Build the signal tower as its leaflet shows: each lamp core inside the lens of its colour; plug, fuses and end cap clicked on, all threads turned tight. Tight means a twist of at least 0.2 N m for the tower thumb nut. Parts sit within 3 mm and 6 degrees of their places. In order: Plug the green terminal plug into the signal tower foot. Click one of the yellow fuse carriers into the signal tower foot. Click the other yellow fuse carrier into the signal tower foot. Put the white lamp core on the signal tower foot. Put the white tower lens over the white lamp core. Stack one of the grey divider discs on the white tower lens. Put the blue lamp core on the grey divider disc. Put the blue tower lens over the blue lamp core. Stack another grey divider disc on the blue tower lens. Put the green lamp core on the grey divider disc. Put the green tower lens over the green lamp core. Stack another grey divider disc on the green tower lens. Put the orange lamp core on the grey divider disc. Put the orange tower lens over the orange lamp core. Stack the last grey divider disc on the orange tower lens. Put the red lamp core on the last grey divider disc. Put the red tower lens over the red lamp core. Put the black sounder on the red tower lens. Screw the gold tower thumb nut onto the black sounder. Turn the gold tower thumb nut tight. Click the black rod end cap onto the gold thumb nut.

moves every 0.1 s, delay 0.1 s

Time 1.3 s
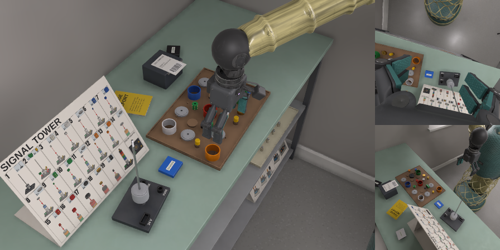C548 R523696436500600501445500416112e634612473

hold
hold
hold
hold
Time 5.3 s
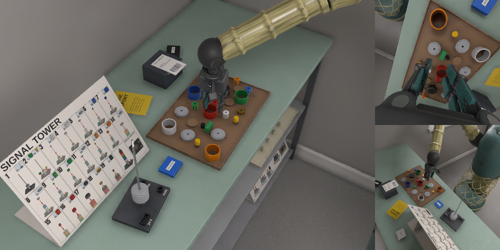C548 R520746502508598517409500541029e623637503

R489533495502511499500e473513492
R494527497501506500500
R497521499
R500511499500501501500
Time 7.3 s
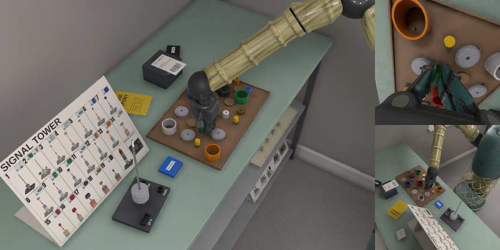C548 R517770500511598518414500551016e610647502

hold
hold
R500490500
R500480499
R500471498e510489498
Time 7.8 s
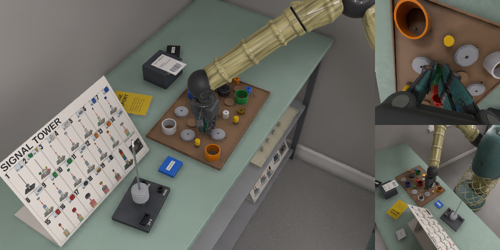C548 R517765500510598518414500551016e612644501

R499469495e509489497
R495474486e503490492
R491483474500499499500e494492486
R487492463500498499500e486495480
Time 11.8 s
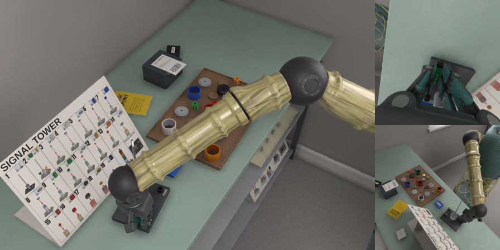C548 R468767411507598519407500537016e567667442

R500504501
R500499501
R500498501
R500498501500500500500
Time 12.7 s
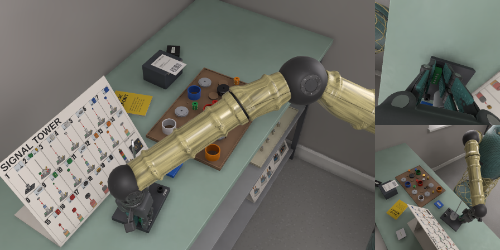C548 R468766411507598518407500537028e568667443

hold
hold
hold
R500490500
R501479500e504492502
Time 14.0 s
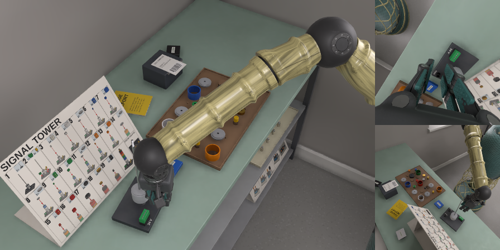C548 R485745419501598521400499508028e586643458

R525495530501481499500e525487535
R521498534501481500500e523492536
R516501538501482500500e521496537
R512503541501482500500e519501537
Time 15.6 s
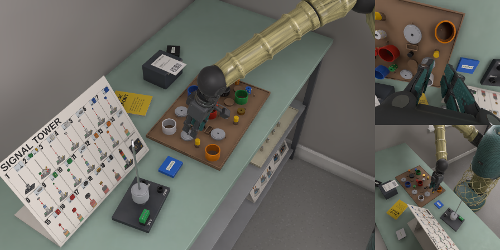C548 R506754487478597514445499417028e622653518

R500512502501499500500
hold
hold
hold
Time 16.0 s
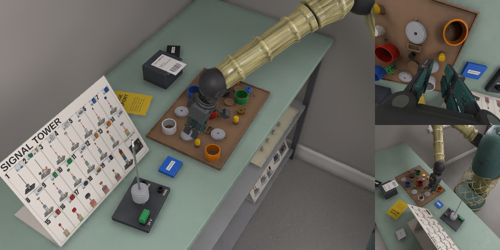C548 R506758488478597514446500416028e622654518

hold
hold
R500499499
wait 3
R499507499
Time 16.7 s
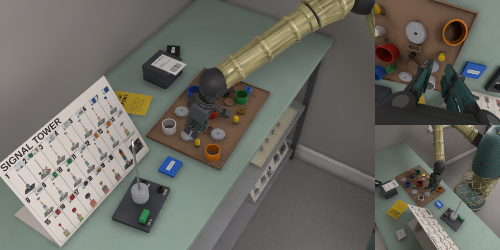C548 R506758488478597514446500416028e622654518

R498515498e494508502
R498520498e493510503
R499520498
R500516499
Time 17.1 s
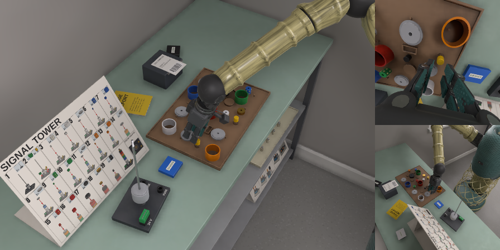C548 R505766488478597514446500416028e619657518

R501511499
R501506500
R500502500
hold
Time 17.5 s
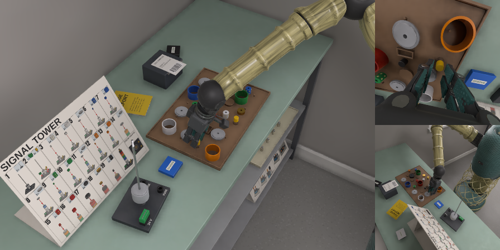C548 R505769488478597514446500416028e618658518

R500499499500500500481
hold
hold
R500500500
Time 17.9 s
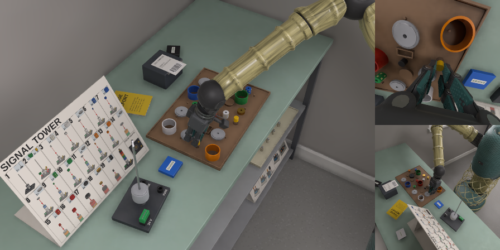C548 R505769487478597514446500416016e618658518

hold
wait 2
R500492500
R500483500e506495501
R500473499e508492500
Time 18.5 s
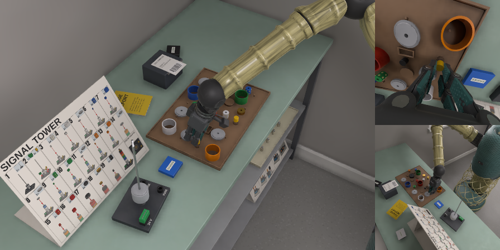C548 R505765488478597514446500416016e619657518

R498469497e507489497
R493473489500502500500e500489491
R488481480500504500500e489491485
R483489471500505499500e480492478
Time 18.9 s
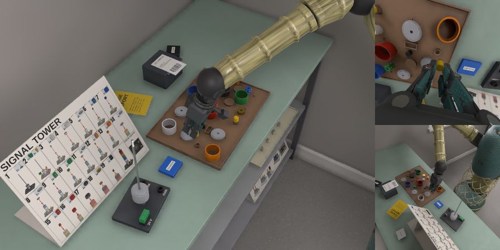C548 R503754483478597514444500417016e619653515

R479494465500506500500e473495473
R476497460500507500500e469497470
R474497459500507500500e468498467
R474497458500507500500e469498465
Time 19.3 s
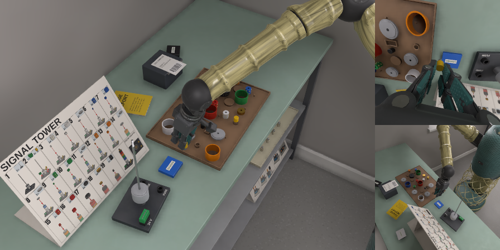C548 R492752467481597516436500424016e606651502

R475497457500507500500e470500465
R475496458500507501500e472501466
R477498462500506501500e474503467
R481504468500505500500e477506472
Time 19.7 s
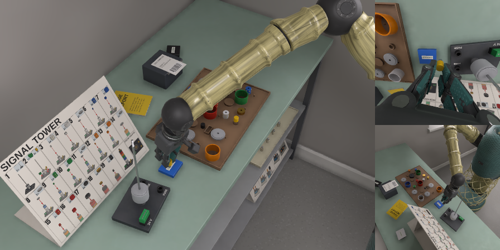C548 R481751449482597519428500431016e593652486

R485511475500504500500e481509478
R490516485500503501500e487509487
R496516494
R500509499
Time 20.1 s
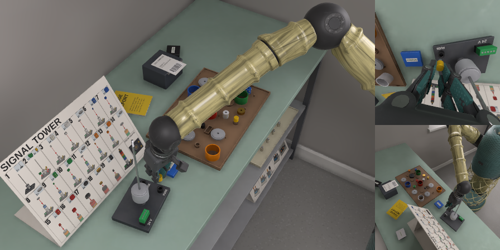C548 R477757442483597520425500434016e586655480

R501503500
hold
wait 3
R500500501
hold
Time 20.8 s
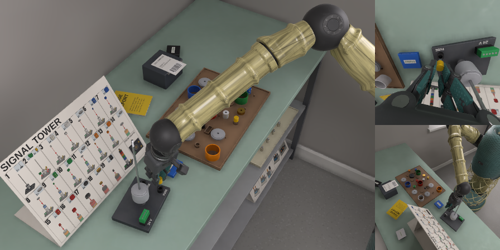C548 R477758442483597520425500434016e586656480

hold
hold
R500505500
R500511500500500499500
R500512499
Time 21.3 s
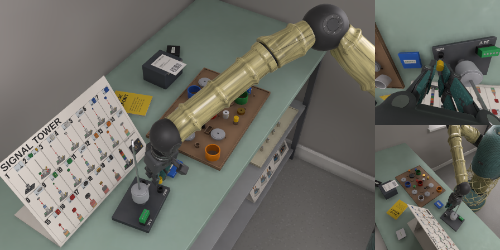C548 R477759442483597520425500434016e585657480

R500510499
R501508500
R500507500
R500508500
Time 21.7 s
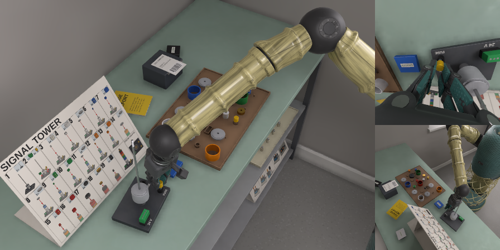C548 R477763442483597519425500434016e584658479

R501510500e497506502
R501511500
R501512500
R501512500
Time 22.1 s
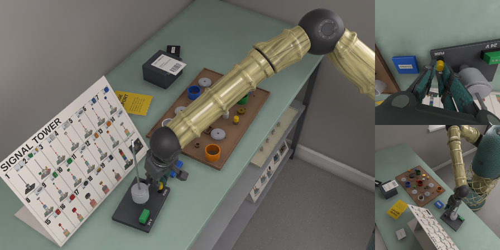C548 R477765442483597519425500434016e584659480

R500507500
R501502500
R501497500
R501496500
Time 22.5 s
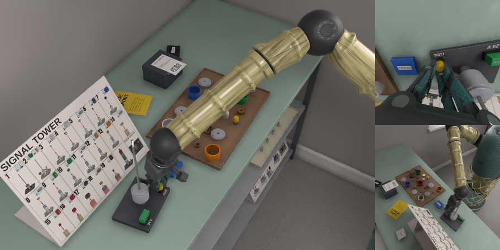C548 R477766442483597519425500434016e584659479

hold
hold
R501496500500500500512
hold
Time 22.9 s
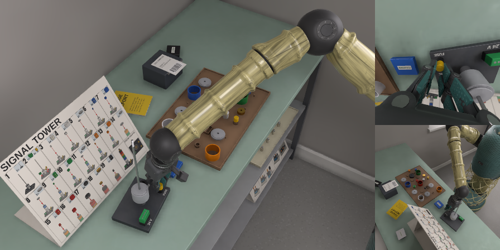C548 R477766442483597520425500434022e584659479

hold
hold
R499501500
hold
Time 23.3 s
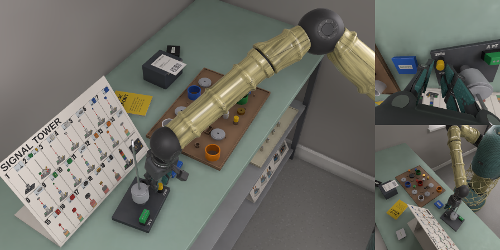C548 R477765442483597520425500434028e584658479

hold
R500490500
R501479500e506493503
R503470502500499500500
R506468507500498500500
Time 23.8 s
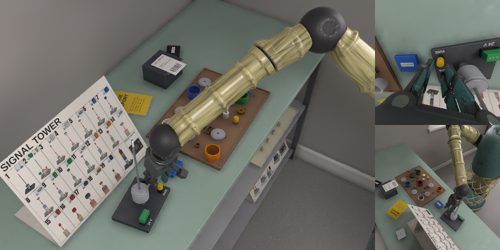C548 R477759442483597520425500434028e587655480

R514476515500496500500
R523487522500494500500e524490527
R530495530500491500500e530493536
R534500536500490500500e535494539
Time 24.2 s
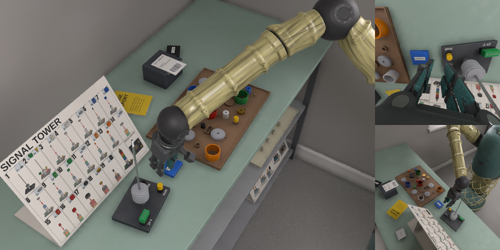C548 R485751449481597518430500428028e597650491

R537501537500489500500e538495540
R538500537500489499500e539497540
R537501538500489499500e540500539
R537502538500489500500e542502537
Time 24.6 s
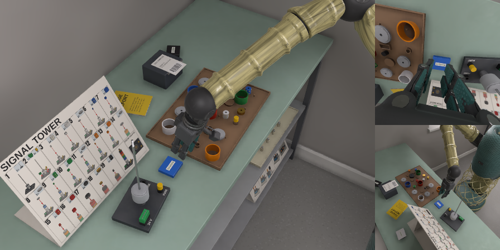C548 R501751466479597515443500418028e615648508

R537501537500489500500e544504536
R537500537500489499500e545507535
R537502538500490499500e546509533
R537502538500490499500e548511532
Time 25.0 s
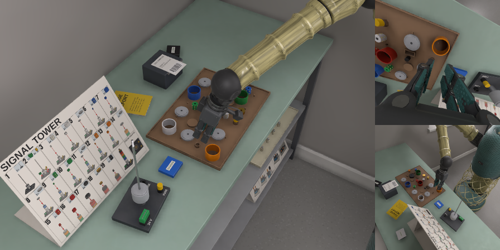C548 R517752482476597511458500409028e635651524

R537500537500489500500e549512530
R538500538500489500500e550514528
R537502537500490499500e549517526
R535503535500490499500e547519522
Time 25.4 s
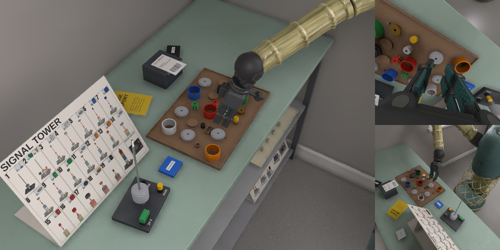C548 R534752499475597506474499404028e657658536

R530504530501491500500e541517518
R524507523501493500500e531515513
R514513515500496499500e516512509
R506517507500498499500e504509505
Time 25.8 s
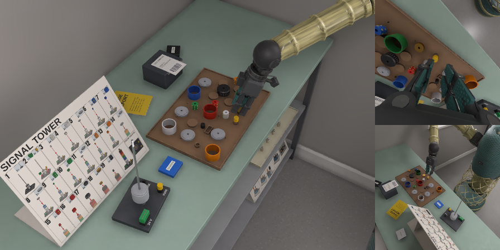C548 R546755511474596503486500401028e671665543

R501512501
hold
hold
hold
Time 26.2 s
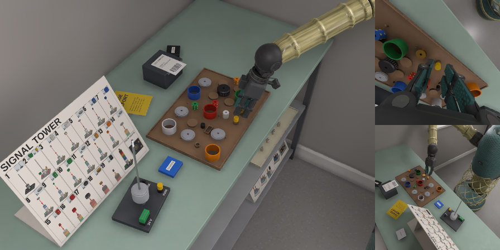C548 R547759512474597503487500401028e671666543

hold
hold
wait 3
R499507499
R499514498
